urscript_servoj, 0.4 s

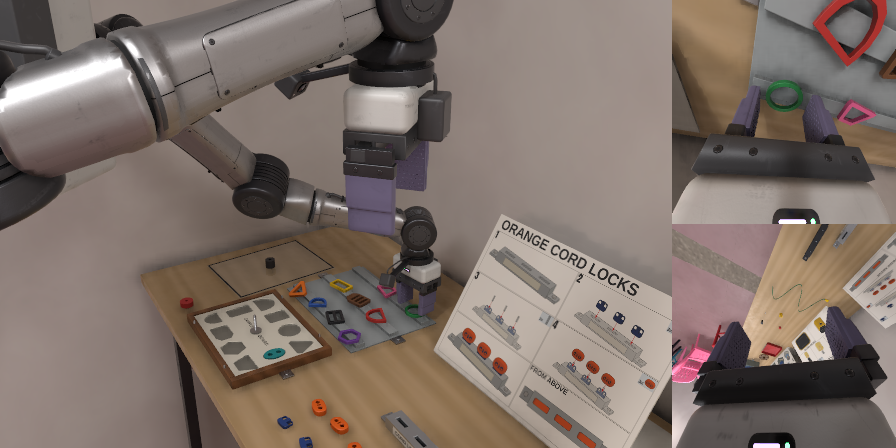R joints 99 23 -82 77 -85 102 -125, 599 -109 558, 0 0 -100, 0 100 0, 94. L joints 19 34 0 51 33 -76 37, 455 569 39, 0 0 -100, -85 52 -1, 54. Torso joints 522. Base. Camera 757 -636 778, -34 85 -41, 93 36 -2
servoj([1.7226, 0.3999, -1.4374, 1.3438, -1.4754, 1.7888, -2.1780]) # right
rq_move(0) # right
servoj([0.3340, 0.5899, -0.0031, 0.8890, 0.5780, -1.3241, 0.6497]) # left
rq_move(108) # left
set_torso([0.522])
set_base([0.000, 0.000, 0.0000])

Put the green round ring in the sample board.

servoj([0.3602, 0.5778, -0.0152, 0.8216, 0.5671, -1.2896, 0.6313]) # left
set_base([0.000, 0.000, 0.0003])
